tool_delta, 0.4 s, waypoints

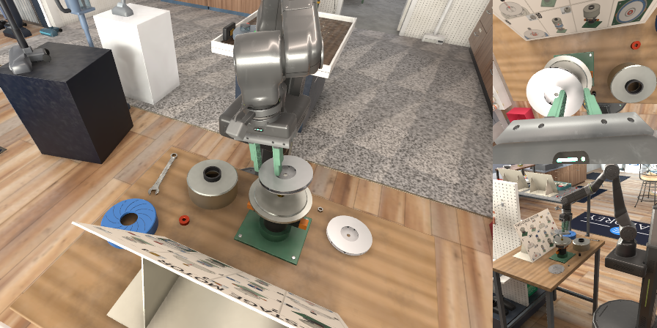R 60 407 419, 16 98 -7, -90 17 41, 33. Base. Camera 614, 3 69 72, 100 -4 0

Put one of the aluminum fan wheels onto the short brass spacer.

R502504508500500500467 B500500500
